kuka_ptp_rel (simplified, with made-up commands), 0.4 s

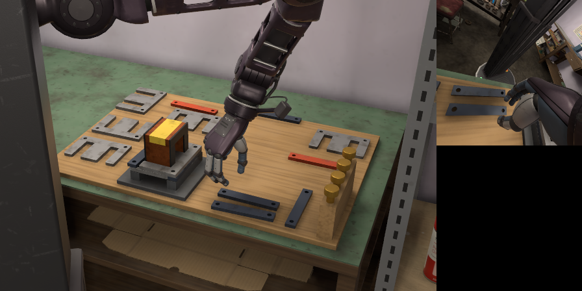R joints 3 99 -59 109 114 -43 -123, 190 -401 65, 9 -19 -98, -41 89 -21, 28, tips 12 19 105, 20 59 105, 5 60 105, -8 34 56, -18 33 50. Torso joints 744. Base. Camera -756 -202 700, 85 -15 -51, -17 -98 1

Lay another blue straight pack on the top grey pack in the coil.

PTP_REL {A1 2.33, A2 -7.79, A3 5.17, A4 -8.20, A5 -6.54, A6 -23.59, A7 -18.18}
GRIP(27.7)
